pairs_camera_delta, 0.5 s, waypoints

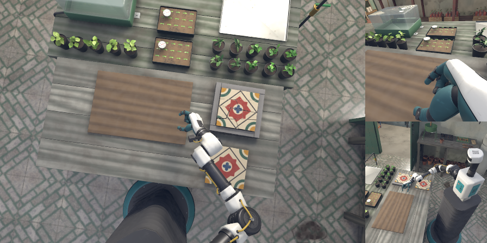R -11 -3 1113, -69 1 72, 10 -99 10, 31, tips 15 15 124, 15 79 126, 6 44 74, -10 40 66, -21 39 59. Base. Camera 2042, 0 -10 -99

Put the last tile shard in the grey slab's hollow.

done
